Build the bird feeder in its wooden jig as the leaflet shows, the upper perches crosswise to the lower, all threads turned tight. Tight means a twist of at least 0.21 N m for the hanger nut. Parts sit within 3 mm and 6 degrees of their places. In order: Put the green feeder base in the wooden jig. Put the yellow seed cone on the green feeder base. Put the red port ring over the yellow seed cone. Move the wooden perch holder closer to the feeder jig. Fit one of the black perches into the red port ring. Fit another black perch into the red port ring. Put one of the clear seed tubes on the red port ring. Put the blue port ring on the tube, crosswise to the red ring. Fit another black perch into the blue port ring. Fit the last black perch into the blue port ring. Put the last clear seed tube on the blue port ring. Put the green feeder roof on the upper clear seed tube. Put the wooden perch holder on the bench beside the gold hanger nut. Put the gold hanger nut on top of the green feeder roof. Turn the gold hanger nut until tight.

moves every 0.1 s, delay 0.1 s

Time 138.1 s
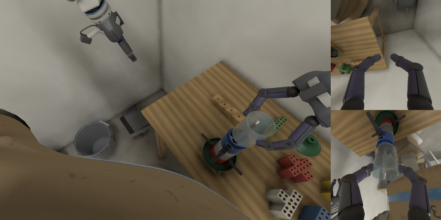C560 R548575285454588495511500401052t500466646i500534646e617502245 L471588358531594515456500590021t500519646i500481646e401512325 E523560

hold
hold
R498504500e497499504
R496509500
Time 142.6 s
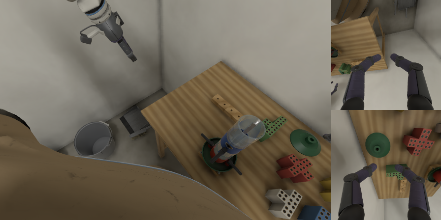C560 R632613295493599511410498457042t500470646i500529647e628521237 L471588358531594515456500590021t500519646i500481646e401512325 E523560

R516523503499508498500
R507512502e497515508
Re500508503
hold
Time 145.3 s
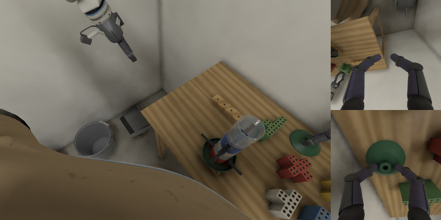C560 R636638297497599510407500464032t500476646i500524647e625538245 L471588358531594515456500590021t500519646i500481646e401512325 E523560

Rt500503499i500494498
Rt500507497i500488496
Rt500512495i500482493
Rt500513495i500482493
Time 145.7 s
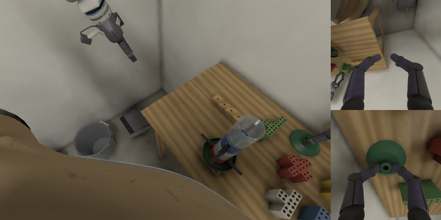C560 R636638297497599510407500464021t500480645i500518646e625538245 L471588358531594515456500590021t500519646i500481646e401512325 E523560

hold
Rt500513496
Rt500512496
hold
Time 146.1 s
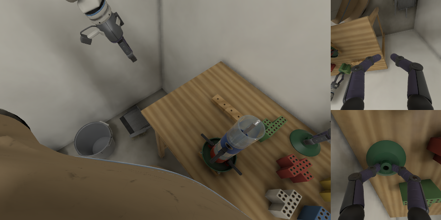C560 R636638297497599510407500464021t500481645i500518646e625538245 L471588358531594515456500590021t500519646i500481646e401512325 E523560

R499497499
R499490499
R499480498
R498463498
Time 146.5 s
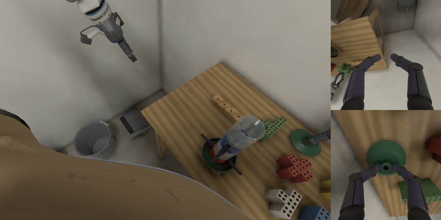C560 R636634297497599510407501464021t500481645i500518646e626535244 L471588358531594515456500590021t500519646i500481646e401512325 E523560

R495447498
R491437497
R488433497e499461492
R487434496
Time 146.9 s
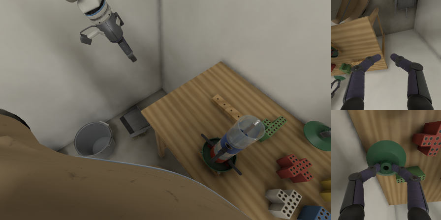C560 R633611297497599511407501464021t500481645i500518646e628522239 L471588358531594515456500590021t500519646i500481646e401512325 E523560

R486433496
R484433496e489461497
R482433496e484456498
R480434496e479454498
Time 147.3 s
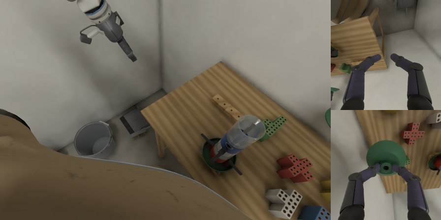C560 R627584296497599511407501464021t500481645i500518646e624505235 L471588358530594515456500590021t500519646i500481646e401512325 E523560

R477436495e475454498
R474437494e470455497
R472438494e467457497
R467441494e465461497
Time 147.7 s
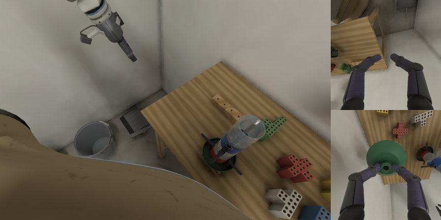C560 R617558294497599510407501464021t500481645i500518646e614487232 L471588358530594515456500590021t500519646i500481646e401512325 E523560

R462443493e462463496
R455451492e464470496
R449458491e465474495
R443472490e472481494
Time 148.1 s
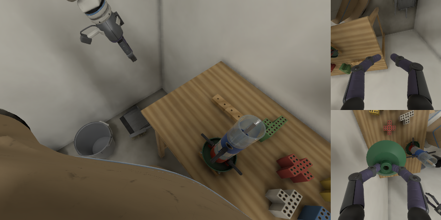C560 R599538292497599510407501464021t500481645i500518646e600473228 L471588358531594515456500590021t500519646i500481646e401512326 E523560

R440485490e481488497
R437501489e493497503
R437514489e500503510
R440526490e502507517
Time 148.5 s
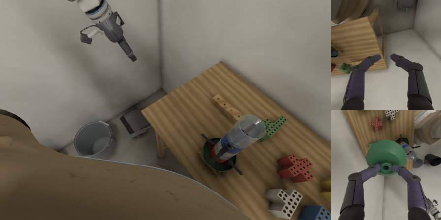C560 R574537289498599510407501464021t500481645i500518646e596471228 L471588358531594515456500590021t500519646i500481646e401512326 E523560

R444533491e502511526
R448538491
R454537492
R466529493
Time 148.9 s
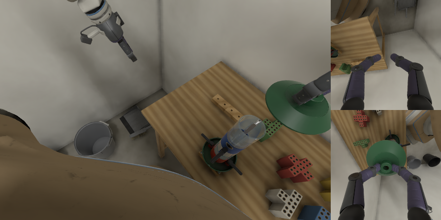C560 R553551286498599510407502464021t500481645i500518646e594475239 L471588358531594515456500590021t500519646i500481646e401512326 E523560

R478519495
R490509497
R497503497
hold
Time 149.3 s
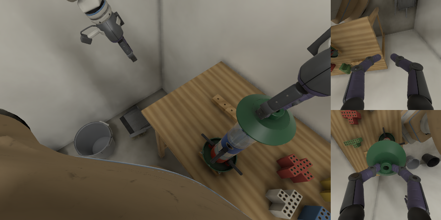C560 R547557285497599510407501464021t500481645i500518646e593477243 L471588358531594515456500590021t500519646i500481646e402512326 E523560

hold
hold
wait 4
R502499498
hold
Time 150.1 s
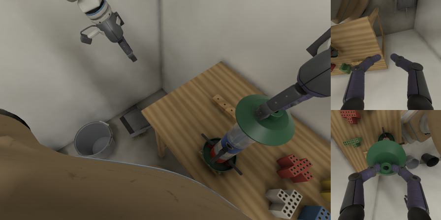C560 R547557285496599510407500464021t500481645i500518646e593477243 L471588358531594515456500590021t500519646i500481646e401512326 E523560

hold
hold
R500506498
R499513499499500500500
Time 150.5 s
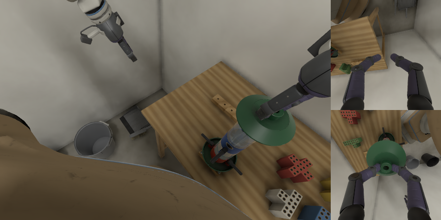C560 R547558285496599510407500464021t500481645i500518646e593477244 L471588358531594515456500590021t500519646i500481646e401512326 E523560

R499518499498500500500
R500518499
R500517498499500500500
R500513498
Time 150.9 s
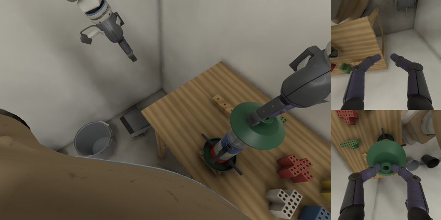C560 R547566285497600507407499464021t500481645i500518646e593481248 L471588358531594515456500590021t500519646i500481646e401512325 E523560

R500512498
R501511498
R501510498
R501507498
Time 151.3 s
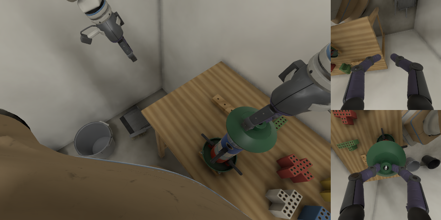C560 R547571285497600507407500464021t500481645i500518646e594483251 L471588358531594515456500590021t500519646i500481646e401512325 E523560

R500504498
hold
hold
hold
Rt500506498i500491498
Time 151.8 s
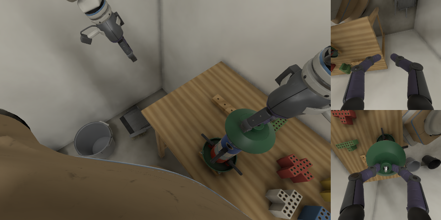C560 R547572285497600507407500464023t500480646i500519646e594484252 L471588358531594515456500590021t500519646i500481646e401512325 E523560

Rt500499500i500499500
Rt500498500i500502500
Rt500496500i500504500
Rt500492500i500509500
Rt500490500i500511500
Rt500490501i500511501
Rt500493501i500509501
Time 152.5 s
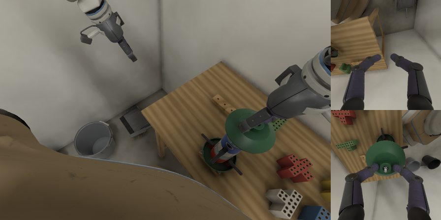C560 R547572285497600507407499464038t500472645i500527646e594484252 L471588358531594515456500590021t500519646i500481646e402512326 E523560

R501495498t500497501
R501488498t500502500i500498500
R502478497t500509498i500487497e498489488
R502469497t500516496i500476494e497485483
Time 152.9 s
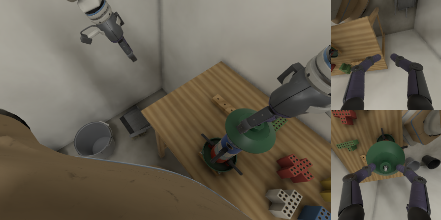C560 R547569285496600507407499464045t500469646i500531646e594481249 L471588358531594515456500590021t500519646i500481646e401512325 E523560

R505467503t500511497i500483495
R509471512501499500500t500499500i500499500
R514480523501498500500t500488503i500516504
R518489533502497500500t500486503i500520505
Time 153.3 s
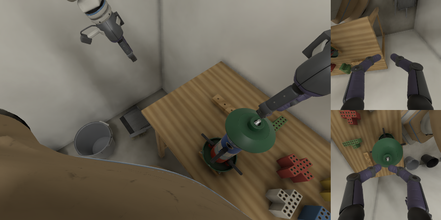C560 R550557289496600508407500463020t500479644i500515643e593477245 L471588358531594515456500590021t500519646i500481646e402512326 E523560

R521503538502496500500
R523517541503496501500
R522531540503495501500
R520542539504494501500t500499500e503526526
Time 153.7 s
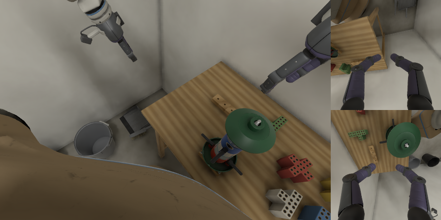C560 R558560305494599510409499458049t500467646i500532647e593483252 L471588358531594515456500590021t500519646i500481646e402512326 E523560

R517549535505493501500e505529525
R515554531505493502500e507534525
R512557526505494502500
R510559523505494502500
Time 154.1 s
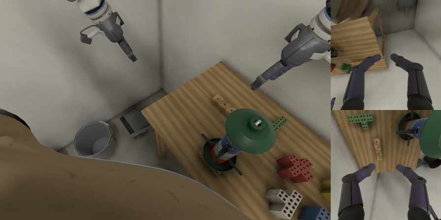C560 R565580319491599514414499449050t500466646i500533647e595496261 L471588358531594515456500590021t500519646i500481646e401512325 E523560

R508561521504494502500
R507562519504494502500
R505560516504494502500
R504558513504495501500e500550514
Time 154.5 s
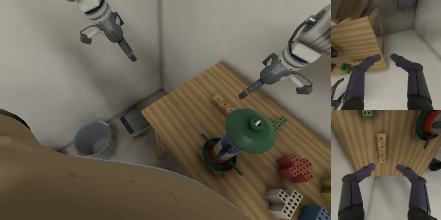C560 R569605328487598517418499442050t500466646i500533647e595514269 L471588358531594515456500590021t500519646i500481646e401512325 E523560

R502548510503497501500e498547511
R501535506502498501500e498537507
R500519502e497519504
R500508499e498508502
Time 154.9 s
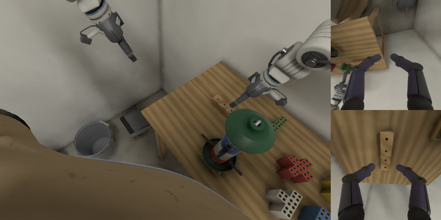C560 R570623332485597519421500438050t500466646i500533647e595528272 L471588358531594515456500590021t500519646i500481646e401512325 E523560

Re498502501
hold
hold
hold
hold
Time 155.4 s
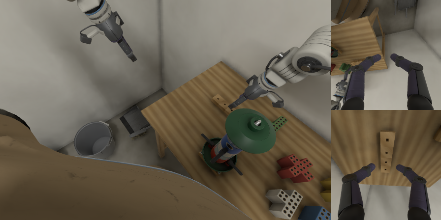C560 R570624333485597519421500438050t500466646i500533647e595528272 L471588358531594515456500590021t500519646i500481646e401512325 E523560

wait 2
R499507500
R497517502
R495527503
R494531505501501500500e485533505
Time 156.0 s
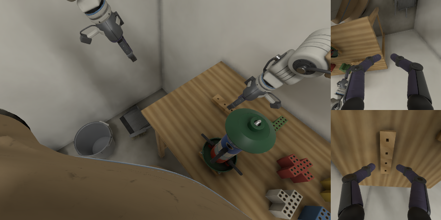C560 R569629334485597519421500438050t500466646i500533647e592533274 L471588358531594515456500590021t500519646i500481646e401512325 E523560

R495529504
R497522502
R498512500
hold
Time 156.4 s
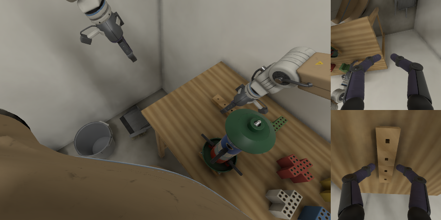C560 R567641336485597519421500439050t500466646i500533647e588543275 L471588358531594515456500590021t500519646i500481646e401512325 E523560

hold
Rt500506500i500494500
Rt500502500i500497500
Rt500508498i500487497
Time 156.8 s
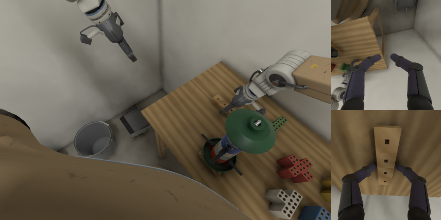C560 R567641336485597520421500439045t500469646i500530647e588543275 L471588358531594515456500590021t500519646i500481646e401512325 E523560

Rt500505500i500494500
Ri500495500
Rt500502500i500496500
Rt500509497i500484495
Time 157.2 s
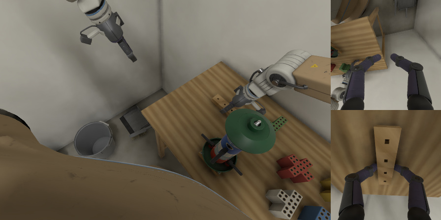C560 R567641336485597520421501439033t500474645i500523646e588542275 L471588358531594515456500590021t500519646i500481646e401512325 E523560

Rt500516494i500474490
Rt500518493i500473488
Rt500520493i500472488
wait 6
R500490498
R501480498
R501469498500501500500
